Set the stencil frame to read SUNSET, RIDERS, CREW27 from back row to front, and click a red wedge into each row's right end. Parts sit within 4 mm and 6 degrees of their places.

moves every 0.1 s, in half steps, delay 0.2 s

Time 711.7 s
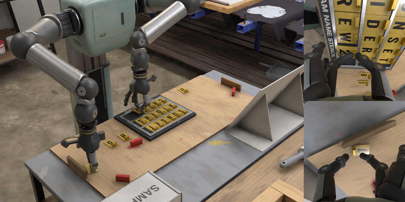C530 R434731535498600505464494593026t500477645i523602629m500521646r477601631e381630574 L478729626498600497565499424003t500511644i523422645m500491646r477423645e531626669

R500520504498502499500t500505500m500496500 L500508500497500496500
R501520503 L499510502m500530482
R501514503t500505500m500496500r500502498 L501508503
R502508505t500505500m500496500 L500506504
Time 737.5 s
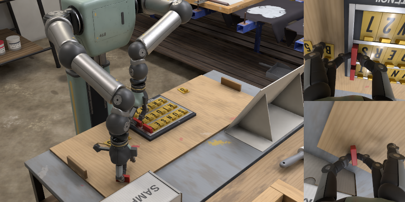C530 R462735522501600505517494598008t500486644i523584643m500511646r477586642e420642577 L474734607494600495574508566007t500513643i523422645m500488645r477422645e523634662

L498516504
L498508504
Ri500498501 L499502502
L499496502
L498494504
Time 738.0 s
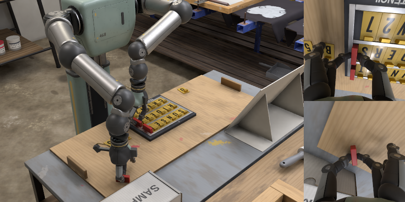C530 R462735522501600506517494598008t500486644i523584642m500511646r477586642e420642577 L474734607494600495574508566007t500513643i523422645m500488645r477422645e523633662

hold
hold
R497486505 L501498503t500485494m500523489
R497474505 Lt500495498m500508497
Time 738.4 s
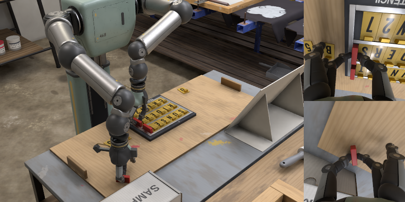C530 R462735522501600506517494598008t500486644i523582643m500511646r477586642e420642577 L474733607494600495574508566008t500514644i523422645m500489646r477422645e523633662

R499460506 L501500503t500501500m500499500
R500454509500498500500
R499456520500488500500 Lt500501500
R498462537500476500500 L500498504m500500499
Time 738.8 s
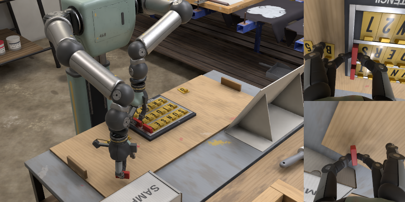C530 R462728522501600505516494599008t500486644i523582643m500511646r477586642e418637577 L474733607494600495574508566011t500515644i523422645m500486646r477422645e523633662

R498476564502456501500 L498490504t500503500m500498500
R500490591502438501500 L500480504t500508500i500492496m500492500r500492496
R502496616500420500500e446464496 L502466505t500513500i500486492m500488500r500486493
R503496628501410498500 L507458508t500514500i500486492m500487500r500486492
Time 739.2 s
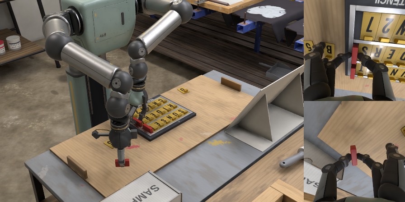C530 R462723535499600506484494599008t500486644i523582643m500511646r477586642e407630575 L474731607494600495574508566017t500518644i523421645m500484646r477421644e523632662

R500498633502406501500 L519458520t500513500i500487491m500488500r500487491
R501500636502404501500 L536462535t500512500i500488492m500488500r500488491e533470527
R504498635502404501500 L560472556503500499500t500510500i500490493m500490500
R505498633503406499500 L579480571r500494495
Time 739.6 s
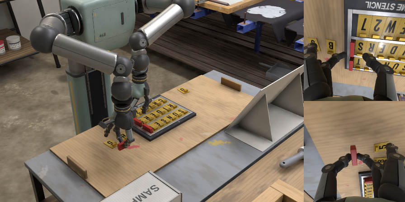C530 R462723563496600503424495565008t500486644i523582643m500511646r477586642e399623575 L478723611494600495574508566046t500533644i523404634m500469646r477404634e528626667

R502498634502406501500 L593486583504500497500
R502498634502406501500e535478510 L599486590i500499499e575482583
R501500631503408499500e547480514 L601488593504500497500i500498498e570480594
R499504626502410501500 L603488594504500497500
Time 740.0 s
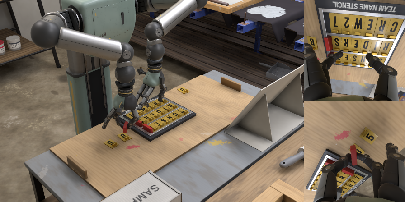C530 R463723591495600499400495497007t500486644i523582643m500511646r477587642e403618577 L497719628496600497574505567059t500539644i523399631m500463646r477398629e545622683

R501510609502422501500 L602486592504500497500
R500514587502440501500 L602486592504502495500i500497497
R501516554501462498500 L599488590e534482605
R499516530501480498500 L599488590504500497500e521468608
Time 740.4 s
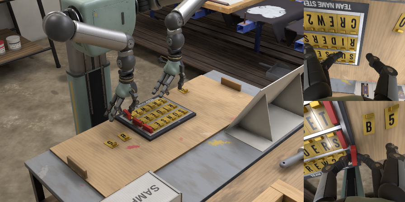C530 R462725615495600496419494442007t500486644i523582643m500511646r477587642e415617580 L520716648497600499575503566059t500539644i523400631m500463646r477398629e559620707

R496512513502492501500 L596486586504500495500e519480609
R498508504 L588486580e513500597
L572490566504500497500e508506579
L555492551e503506557
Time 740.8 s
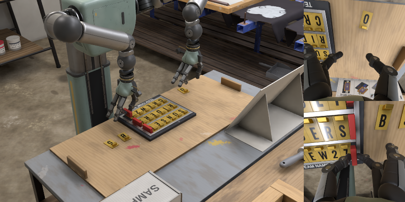C530 R463728619496600496425494434007t500486644i523582643m500511646r477587642e418618580 L541714667499600501575500566059t500540644i523399631m500463646r477398629e563616732

L532494531
L514496513
hold
hold
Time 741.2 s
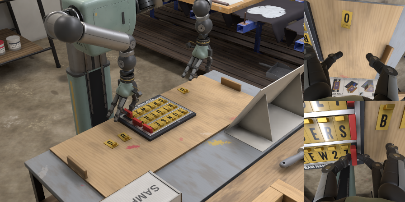C530 R463728619496600497425494435007t500486644i523582643m500511646r477587642e418619580 L550713675499600502575500566059t500540644i523399631m500463646r477398629e563617742

L497498501501500498500
L497498501
hold
hold
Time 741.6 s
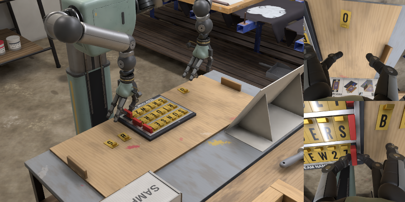C530 R463728619496600497425494435007t500486644i523582643m500511646r477587641e418619580 L550713675500600502575499566059t500540644i523399631m500463646r477398629e563617742

R496500500 L496498500
L494498499
hold
hold
hold
